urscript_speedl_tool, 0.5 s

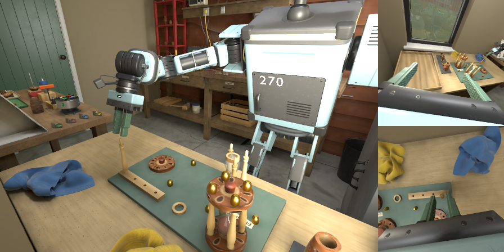R -217 267 567, -20 93 -30, -84 0 55, 25. L 638 85 345, -83 32 -46, -50 -3 87, 110. Base. Camera 1230, 0 40 91, 100 1 0

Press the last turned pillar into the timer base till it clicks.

speedl(in_tool([-0.008, 0.001, 0.045, 0.00, 0.00, 0.00]), a=5) # right
rq_move(196) # right
speedl(in_tool([0.000, 0.000, 0.000, 0.00, 0.00, 0.00]), a=5) # left
rq_move(0) # left
set_base([0.000, 0.000, 0.000])
